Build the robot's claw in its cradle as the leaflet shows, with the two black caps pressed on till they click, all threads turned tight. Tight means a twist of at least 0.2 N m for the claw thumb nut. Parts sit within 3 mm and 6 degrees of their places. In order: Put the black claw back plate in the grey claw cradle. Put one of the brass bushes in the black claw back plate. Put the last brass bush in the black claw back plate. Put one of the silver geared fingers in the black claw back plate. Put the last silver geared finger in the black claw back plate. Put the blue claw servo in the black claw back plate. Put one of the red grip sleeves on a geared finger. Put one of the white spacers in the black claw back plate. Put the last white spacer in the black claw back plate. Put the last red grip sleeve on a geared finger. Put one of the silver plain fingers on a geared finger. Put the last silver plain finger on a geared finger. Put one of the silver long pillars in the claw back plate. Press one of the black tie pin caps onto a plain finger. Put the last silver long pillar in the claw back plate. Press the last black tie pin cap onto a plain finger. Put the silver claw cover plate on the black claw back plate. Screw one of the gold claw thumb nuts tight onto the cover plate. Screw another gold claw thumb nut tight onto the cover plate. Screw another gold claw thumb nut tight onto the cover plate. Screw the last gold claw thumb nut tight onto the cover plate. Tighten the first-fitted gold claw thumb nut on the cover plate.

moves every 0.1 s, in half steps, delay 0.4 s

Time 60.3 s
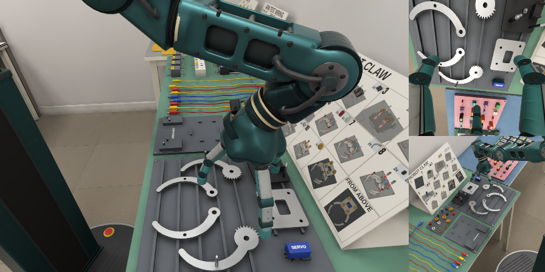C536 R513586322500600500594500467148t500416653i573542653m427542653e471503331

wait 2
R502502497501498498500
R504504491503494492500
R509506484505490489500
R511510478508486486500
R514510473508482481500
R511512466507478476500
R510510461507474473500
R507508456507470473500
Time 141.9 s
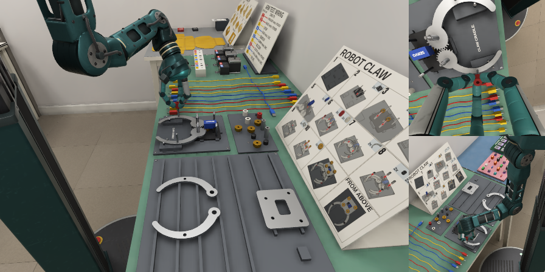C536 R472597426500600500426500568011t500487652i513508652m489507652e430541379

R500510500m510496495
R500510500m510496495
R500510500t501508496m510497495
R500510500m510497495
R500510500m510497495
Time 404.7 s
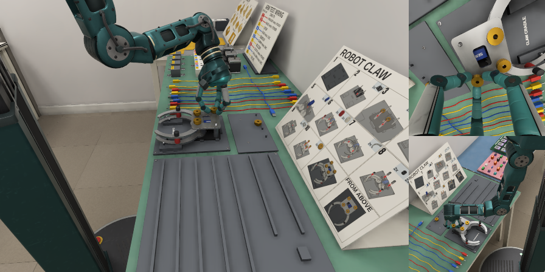C536 R502599418499600500430499571024t500480651i518510652m482510652e440540388

R500500500503416500500t500502499i497498499m503498499
R499500502501454498500t500509496i488493494m514492494
R500500503501500498500t500515492i481489488m521488489
R499500502503550500500t500515493
R500498500502584501500
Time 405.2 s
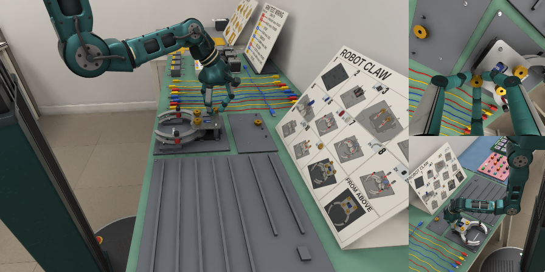C536 R502599418499600499402499479025t500480652i517510653m481511652e430541379

R502498501500604500500t500516492i481489488m520488488
R502498501498612499500i480488487m521488487
R502498501498614499500
R502498501500616500500
R502498501500616500500
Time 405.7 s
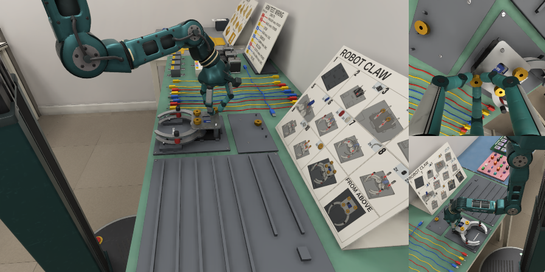C536 R502599418499600501400499492018t500482651i514508651m484509651e430541379

R503498500499608502500t500512494i485491491m516491491
R503498500499568502500t500504498i495497497m506497497
R503498500499518502500t500499500i501500500m499500500
R503498500499458502500t500499500
R501498498500412500500t500498500i501500500m498501500
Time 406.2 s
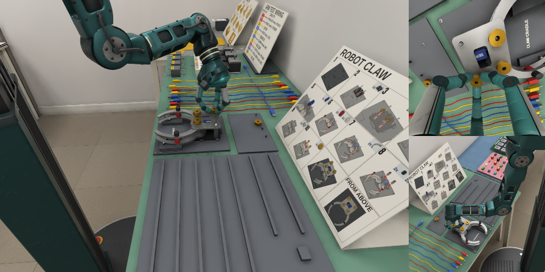C536 R502599418500600501442499581018t500482651i514508651m484509651e441540389

R500500497502388501500t500498500i500500499m498501500
R498500499500386500500t500498500i500500499m498501500
R500500500500386500500t500499500
R500500500501386498500t500501501i500500501m501500501
R500500500503390500500t500503501i498499501m502499501
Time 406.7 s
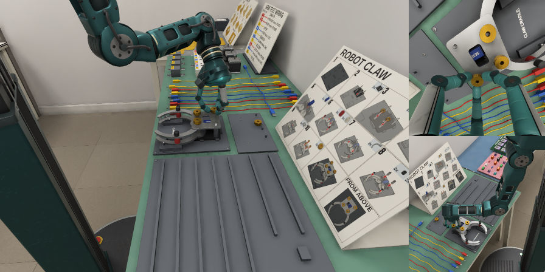C536 R502599418500600500440500580023t500480651i517510652m483510652e442540389

R498500499503398500500t500503501i498499501m503498501
R500500500501430498500t500504498i495497498m506496497
R499500502501468498500t500512494i485491492m516491491
Rt500517491i479488487m522487486
Rt500512495i485492492m515491492
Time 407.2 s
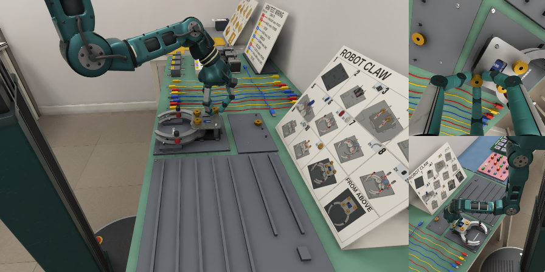C536 R502599418499600499401499490024t500480652i517510652m482511652e431541379

Rt500509496i489493494m512493494
R500498500m511493494
Ri489494494
R501496498t500508496i490494494m511494494
hold
hold
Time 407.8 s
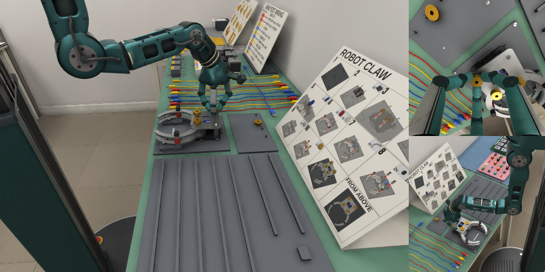C536 R502599418500600500409500459019t500482652i515509651m484509652e429541378

R501498498500540500500t500509496i489493494
R501498498500580500500i489493494m512493494
R501498498500602500500t500510496i488493494m513492493
R501498498500610500500t500512494i486491492m515491491
R501498498498614499500t500513494i484490491m517490490
R503498500498614499500i485491491
R503498500500616500500t500505498i493496497m508495497
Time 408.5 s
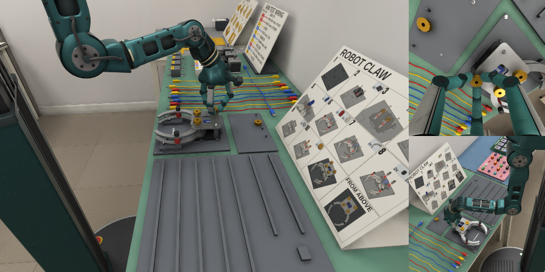C536 R502599418499600500401499486019t500482652i515508651m484509652e430541379

R503498500499614502500t500499500i500500501m499500500
R503496500499582502500t500498500i501500500
R503498500499538502500t500498500i501501499m499501500
R501500498t500497500i500500498m498501499
Rt500497500i500500499
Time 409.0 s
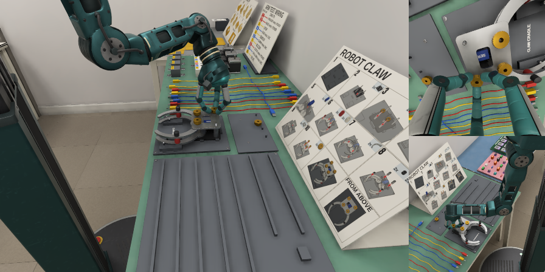C536 R502599418500600501436500577019t500483651i515509651m484509652e440540388

Ri500500499m498501500
hold
R499502502
R499504504
hold
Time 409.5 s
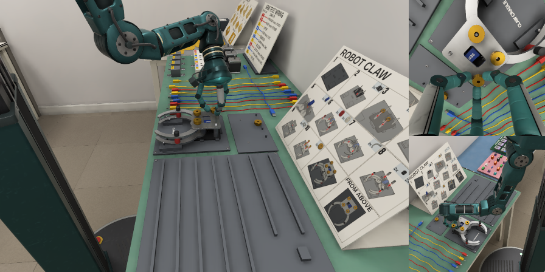C536 R502598418500600500469500595026t500479652i519511652m481511652e446539392

hold
hold
hold
hold
hold
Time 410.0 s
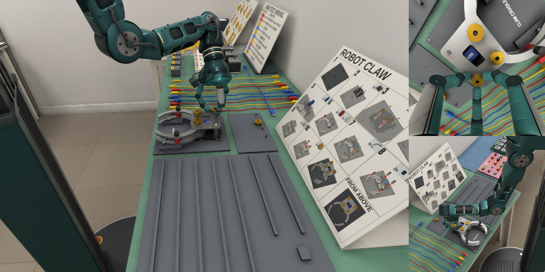C536 R502599418500600500468500595028t500478652i519511651m480512652e446538393

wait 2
R500500500500454500500
R500500500500408500500
R498500499500386500500
R497498498501386498500
R498500499501386498500
R500500500501388498500t500501501i500500502m501499501
R500500500501392498500t500503501i498499502m503498501
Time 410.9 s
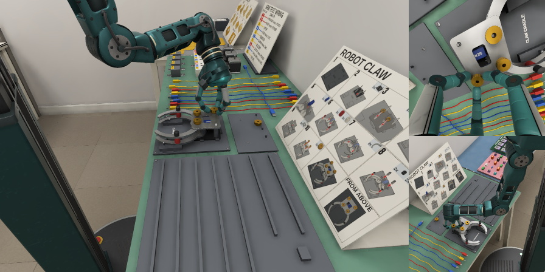C536 R502599419499600500432499573028t500478652i519511651m480512652e442540389

R500500500503398500500i497498501m504498500
R502498501501430498500t500505498i493496497m507496497
R500498500502470497500t500513494i484491491m516491491
R498498499501520498500i486492492
R500498500500566500500t500512494i485491491m516491491
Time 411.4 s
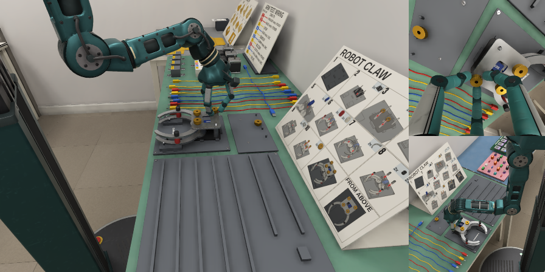C536 R502599418499600499402499481025t500479653i518510653m482511653e431541379

R500498500500594500500t500513493i483490490m517490490
R500498500500608500500t500513494
R500498500500614500500t500514494i482490490m518490490
R502498501500614500500t500514493i482490489m519489489
R502498501500614500500t500508497i490494495m511494495
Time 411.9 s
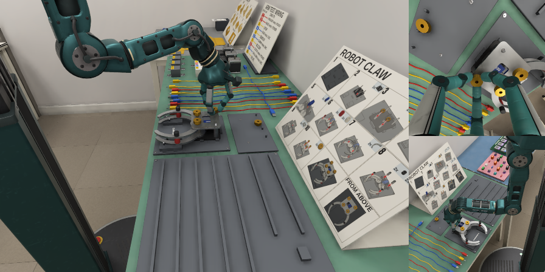C536 R502599418500600500401500489019t500482651i515509652m484509651e429541378

R500498500500616500500t500501500i499499500m501499500
R500496500500596500500t500499500i501500500m499500500
R503498500499550502500t500498499i501501499m499501499
Rt500498499i501501499m499501499
R500500500t500497500i501501500m498501500
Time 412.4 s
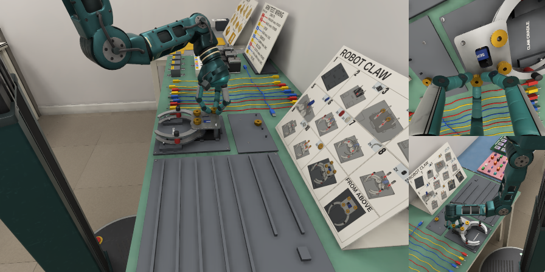C536 R502599418500600501439500579020t500482652i515509652m484509652e440540387

R500500500500500500500t500498500i501501500
Rt500499500
R499500502
R499500502502480501500t500499500i501501500m499501500
R500500500502440501500t500498501i502501500
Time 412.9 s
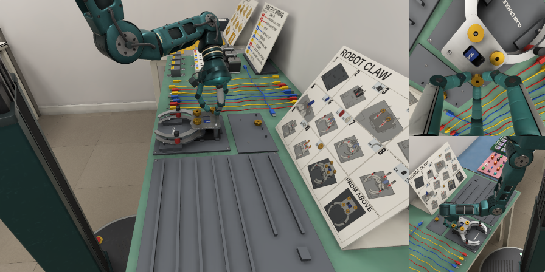C536 R502599418500600500468500595026t500479651i518510652m482511652e446539392

R498500499500406500500m498501500
R498500499498394499500
R498500499501392498500
R498500499501392498500
R500500500501394498500
R500500500501398498500
